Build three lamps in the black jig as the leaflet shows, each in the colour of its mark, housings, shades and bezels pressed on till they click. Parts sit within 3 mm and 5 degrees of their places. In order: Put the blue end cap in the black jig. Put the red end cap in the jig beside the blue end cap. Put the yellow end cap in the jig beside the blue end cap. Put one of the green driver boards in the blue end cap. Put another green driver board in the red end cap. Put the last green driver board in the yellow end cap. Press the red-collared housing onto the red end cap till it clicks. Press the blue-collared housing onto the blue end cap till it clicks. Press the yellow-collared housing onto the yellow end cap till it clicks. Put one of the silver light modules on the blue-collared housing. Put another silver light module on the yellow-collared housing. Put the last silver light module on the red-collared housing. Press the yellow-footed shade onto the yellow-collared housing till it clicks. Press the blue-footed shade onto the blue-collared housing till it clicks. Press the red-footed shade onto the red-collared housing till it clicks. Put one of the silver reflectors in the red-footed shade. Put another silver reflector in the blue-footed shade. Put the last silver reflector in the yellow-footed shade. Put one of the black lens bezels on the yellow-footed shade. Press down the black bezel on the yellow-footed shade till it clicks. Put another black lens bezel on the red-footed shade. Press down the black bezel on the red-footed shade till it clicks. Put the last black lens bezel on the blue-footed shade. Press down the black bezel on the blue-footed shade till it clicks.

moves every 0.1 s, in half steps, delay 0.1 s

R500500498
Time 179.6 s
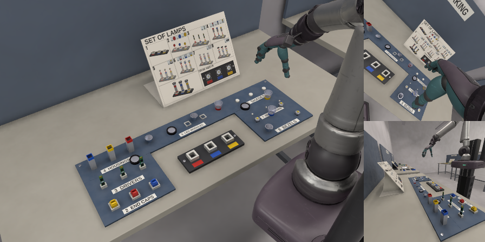C544 R571666478500600500433500574096t515488623i521606624m504606625r487607622l472604602e588568385

Rm500498500
Ri498500500m500481499r500489501l500498501
Ri496500500m500456485r500458494l502476507
Ri495500500m502444462r502436467l506446496
Rm502457456r503448447l507438468
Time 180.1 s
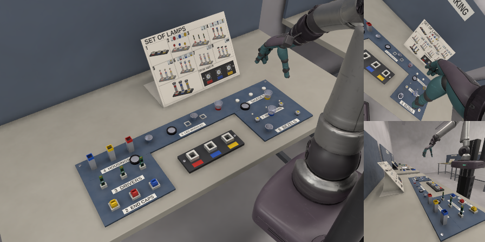C544 R571666478500600500433500574087t515488623i518605624m504574618r487579621l473591608e588568385

Ri498500500m502481468r502476454l504461454
Rm501495486r501496475l502487462
Rm500499493r500500493l500501483
Rt500501500i499499500m500500495r500500497l501500495
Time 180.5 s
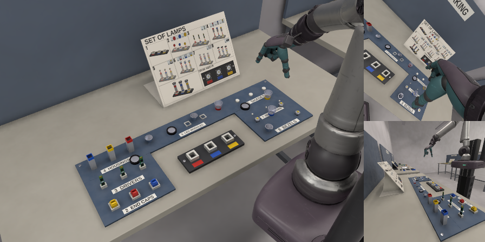C544 R571666477500600500433500574072t515488623i516605624m506544579r490540570l478539566e588568384

R491498492t500511501i499489501l501500498
R473500481t500512501r500500499
R443502464t500515501i500485501l500500499
R416504447500502500500t500513500i500487500
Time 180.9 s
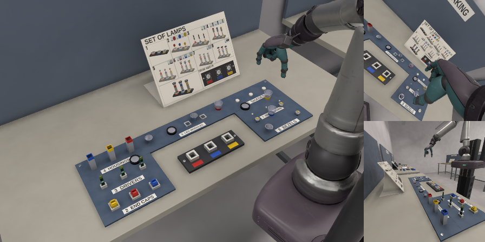C544 R569666476500600500433500574056t515498624i515595625m506544574r490540567l479539560e587568384

R398506434500504500500t500513500i500487500
R385510426500504500500t500513500i500488500
R381516423500504500500t500512500i500488500
R379520423500504500500t500510500i500489500
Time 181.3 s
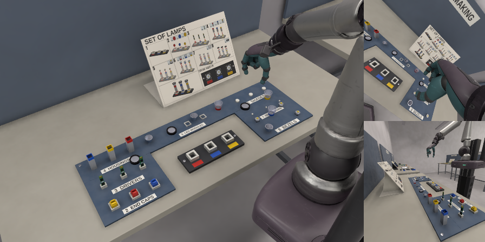C544 R555667468500600500434500575036t515512624i515581625m506544574r490540566l479539560e585568376

R381524425500506500500t500508500i500495500
R381526425t500502500i500496500
R390528431500506502500t500502500i500498500
R403526439t500503499i500494499r500500499
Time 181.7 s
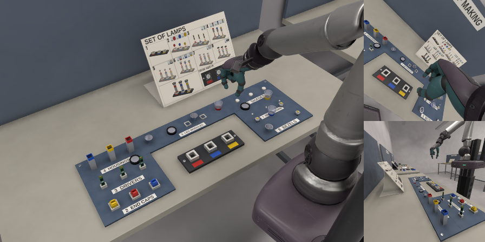C544 R534671454501600500437501577021t515522624i515571625m506544574r490540566l479539560e584568371

R416526447500506502500t501515497i502484496m500500497r500500497l500500498
R423524452t500505499i500494499m500500499r500500499l500500499
R427526453502504502500t500498501i500505501m500500501r500500501l501500500
R429528455502504502500
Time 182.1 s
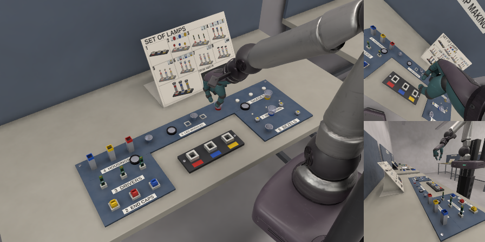C544 R520676446501600500439501579007t516531623i516561623m506543572r490540565l478539558e584568375

R427530455500504502500
R419536452500506502500
R410544446i499500500
R401556440502506502500
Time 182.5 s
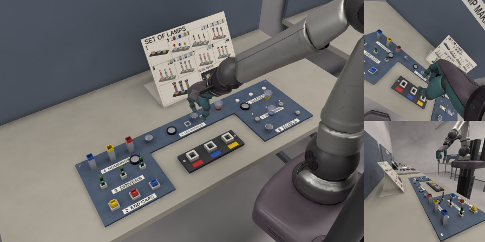C544 R508681438501600499440501580018t515524624i516570625m506544574r490540566l479539559e582568383

R397564438502506500500
R397572436502508502500
R401580438
R407590439502506502500
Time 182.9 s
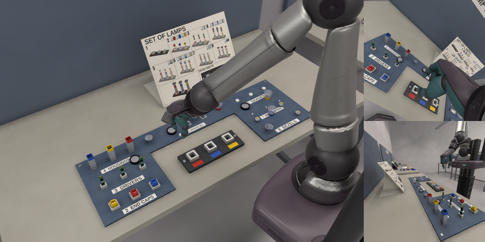C544 R492691429501600500443501582018t515524625i515570625m506544574r490540566l479539559e569572396

R414598445502506502500
R423608450
R434616456500504502500
R449624465500504500500
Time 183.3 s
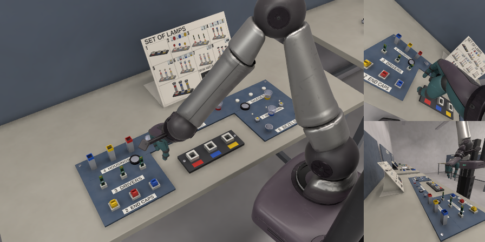C544 R478707420500600500445500584018t515524625i515570625m506544574r490540566l479539559e548582405

R462626473500504500500
R477612482
R490588490
R499556496
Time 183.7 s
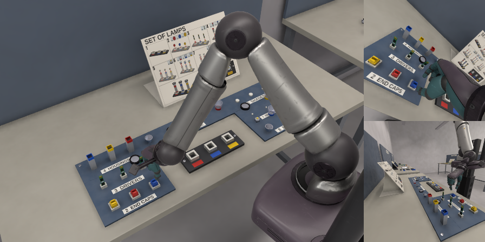C544 R471725416501600500447501585018t515524625i515570625m506544574r490540566l479539559e530596409

hold
R502510498
hold
hold
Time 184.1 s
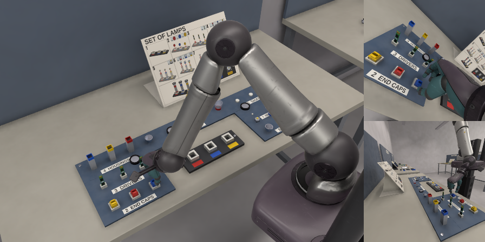C544 R471732416500600500447500585018t515524625i515570625m506544574r490540566l479539559e525602411

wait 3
R504496499
hold
hold
R504498501
hold
hold
R502510500
R502520502
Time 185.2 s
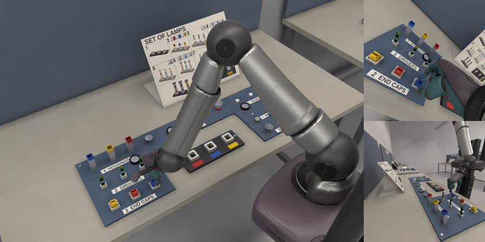C544 R471732416500600500447500585018t515524625i515570625m506544574r490540566l479539559e525602411

R502528502
R502530500t500506500i500495500
R502522500
R502514500i500495500
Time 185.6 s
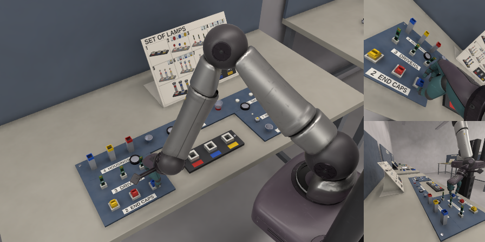C544 R471735416501600500447500585017t515525625i515569625m506543574r490540566l479539559e523605411

Rt500505500i501495500
Rt500504500i501495500
Rt500502500i501495500
Rt500504499i500496499m500500499r500500499
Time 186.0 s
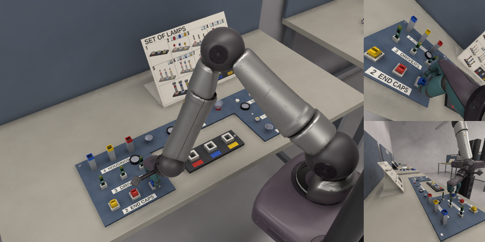C544 R471737416500600500447500585008t515531625i516564626m506543574r490540566l479539559e522606412

Rt500508497i500493497m500500497r500500497l500500498
Rt501509497i501492497l500500497
Rt501511497i501491497m500500497r500500497
Rt501510498m500500497r500500497l501501497
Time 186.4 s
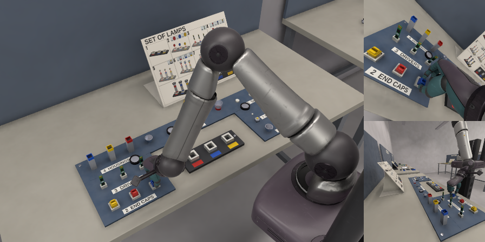C544 R471737416500600500447500585007t515531624i515563625m506544572r490540564l479539558e522606412

R502496498i501491498m500500497r500500497
R502486498m500500497r500500497l501501498
R504472501m500500497r500500497l500500498
R506444501
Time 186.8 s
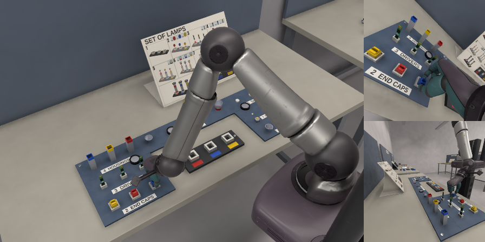C544 R471737416501600500447500585007t515532625i515563626m506544569r490540561l479540555e522606412

R513422508m500500497r500501497l500500498
R542420529
R575432558m500500497l500501498
R604456579
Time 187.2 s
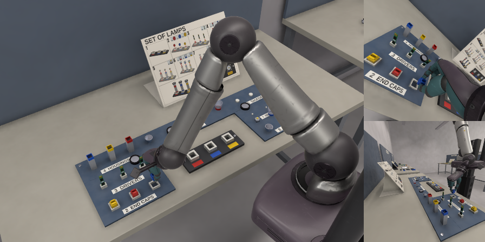C544 R472727417500600500447500585007t515532625i515563626m506544566r490540558l479540552e529598410

R618474591502498502500m500501498r499501499l500501499
R622490594
R624500594
R624510594r500502499l500501500
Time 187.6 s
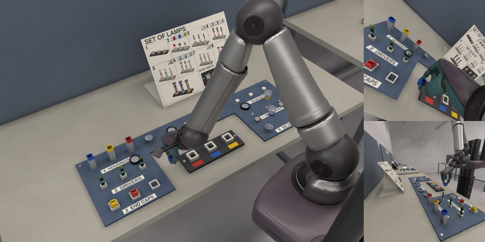C544 R489722431499600501446499584007t515532625i515563626m506545563r490541556l478541551e542590414

R626516595500498500500e603510585
R622526592e624528604
R617532587e641544613
R593536571e628556603
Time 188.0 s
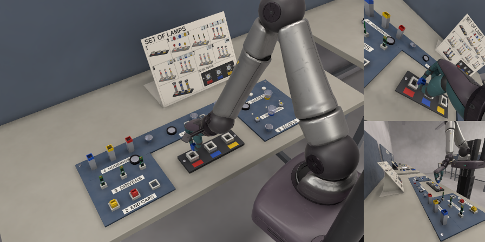C544 R508724445500600501446499584007t515532625i515563626m506545563r490543556l478542551e557590426

R569538550e606558583
R540528529502500502500e566544554
hold
hold
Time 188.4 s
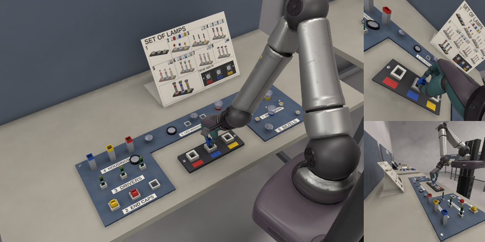C544 R520730455499600501445499584007t515532625i515563626m506545563r490543556l478542551e575598440

hold
R502500498
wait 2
R502502498
R502504500502500502500e514514513
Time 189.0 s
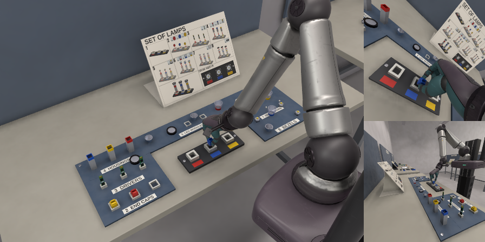C544 R521730456499600501445498584007t515532625i515563626m506545563r490543556l478542551e576600442

R502506500502498502500e521522518
R502508500e525524520
R502508498e517522517
R500508498502500500500
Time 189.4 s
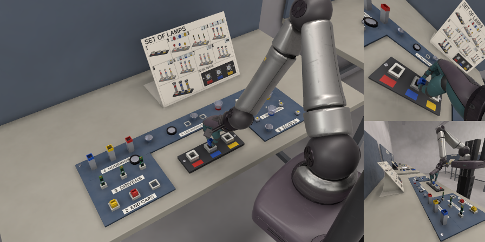C544 R521731456498600502445498583007t515532625i515563626m506545563r490543556l478542551e579602444

R500510498
R500510498
R500510498
R502510498
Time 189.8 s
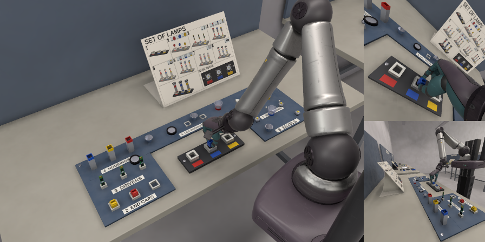C544 R521733456498600502445497583007t515532625i515563626m506545563r490543556l478542551e580605446

hold
R502504500
hold
hold
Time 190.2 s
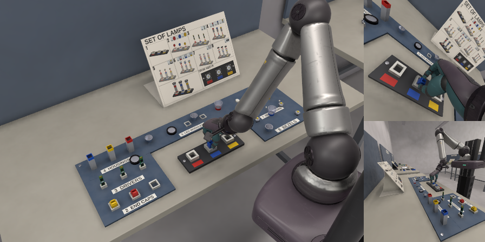C544 R521734456498600502445497583007t516532625i515563626m506545563r490543556l478542551e580606447

hold
hold
Rt500507498i501493498
Rt500502499i500498499
Rt500499500i500501500
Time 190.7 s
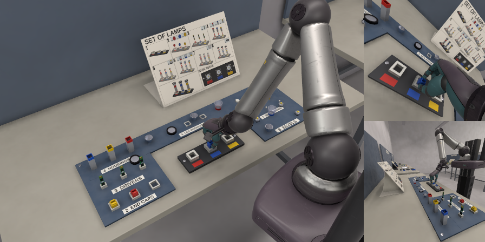C544 R521735456498600502445497583008t516531625i515563626m506545563r490543556l478542551e580606447

Rt500497500i500503500
Rt500495500i500505500
Rt500492500i500507500m500498503r500498504l501498503
Rt500495500i500505500m500498505r500499504l500499503
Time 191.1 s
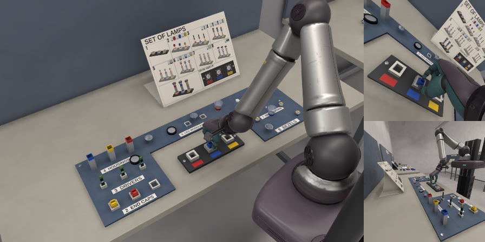C544 R521735456498600502445497583014t515527625i515566625m506545563r490543556l478542551e580606447

Ri500502500m500498508r500498507l500499504
R500498498m500500506l500499502
R500488498m500501506r500500504l501498504
R500474498m500500502r500500502
